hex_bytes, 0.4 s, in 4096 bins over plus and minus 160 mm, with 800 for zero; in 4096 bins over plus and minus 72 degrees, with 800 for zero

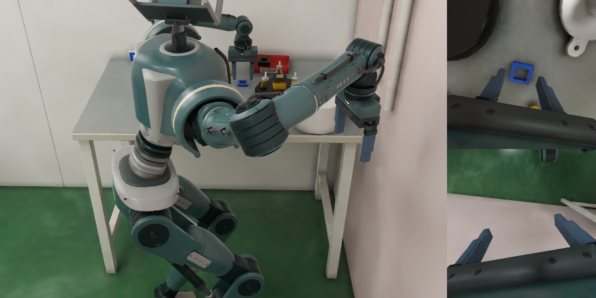R 275 662 970, 0 100 0, -29 0 96, 110. L 58 941 1845, 0 100 0, -100 0 6, 54. Base. Camera 977, -1 57 82, 100 2 0

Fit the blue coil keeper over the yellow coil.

8008008008008008000008017FA8E2800800800813800800800
